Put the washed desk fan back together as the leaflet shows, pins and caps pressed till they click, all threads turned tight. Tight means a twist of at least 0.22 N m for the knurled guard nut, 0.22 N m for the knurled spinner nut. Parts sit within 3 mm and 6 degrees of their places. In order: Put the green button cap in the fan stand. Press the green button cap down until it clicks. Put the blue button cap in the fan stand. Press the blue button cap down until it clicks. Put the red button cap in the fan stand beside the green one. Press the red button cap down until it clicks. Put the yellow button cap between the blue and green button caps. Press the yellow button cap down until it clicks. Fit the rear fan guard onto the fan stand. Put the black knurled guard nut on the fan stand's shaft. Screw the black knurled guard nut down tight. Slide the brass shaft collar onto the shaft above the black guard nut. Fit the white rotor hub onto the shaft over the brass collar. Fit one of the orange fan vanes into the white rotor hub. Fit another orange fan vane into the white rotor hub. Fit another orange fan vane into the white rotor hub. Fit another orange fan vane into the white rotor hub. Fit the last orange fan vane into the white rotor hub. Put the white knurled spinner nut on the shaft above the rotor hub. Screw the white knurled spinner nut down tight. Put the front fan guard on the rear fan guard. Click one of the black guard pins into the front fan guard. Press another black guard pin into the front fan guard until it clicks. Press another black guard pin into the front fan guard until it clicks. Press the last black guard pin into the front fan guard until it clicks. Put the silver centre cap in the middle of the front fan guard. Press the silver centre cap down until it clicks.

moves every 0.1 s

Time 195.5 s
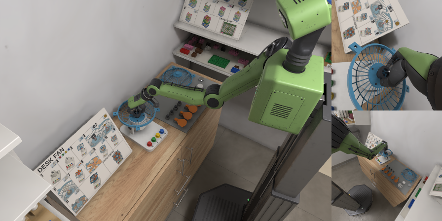C548 R465770495500598521401502490027t515518624i515575625m506545563r490543556e559715469

R500503500
R500502500
R500502500
R500503500
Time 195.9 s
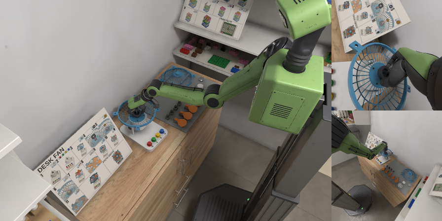C548 R465771495499598522401502490027t515518624i515575625m506545563r490543556e558715469

R500503500
R501504499
R501504499499501500500
hold
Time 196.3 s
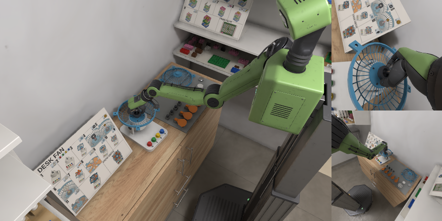C548 R465771495499598521400501491027t515517624i515575625m506545562r490543556e558715469

R501504500
hold
hold
hold
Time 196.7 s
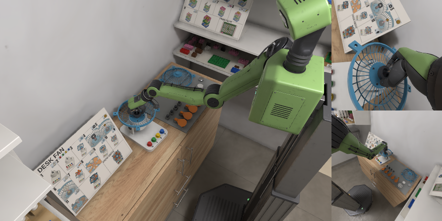C548 R465771495499598521400501491027t515517624i515575625m506545562r490543556e558715469

R499500500
hold
hold
R500501500
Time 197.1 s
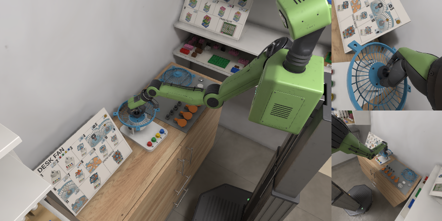C548 R465771495500598521400502491027t515517625i515574625m506545562r490543556e558715469

R500500500
hold
hold
hold
Rt500511498i501490498
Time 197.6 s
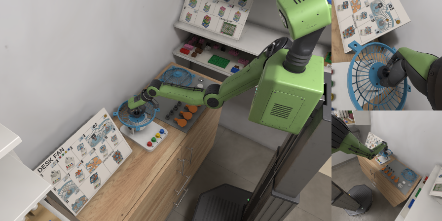C548 R465771495500598521400502491027t515517625i515575625m506545563r490543556e558715469

Rt500503500i500497500
Rt500499500i500501500
Rt500498500i500502500
Rt500497500i500503500
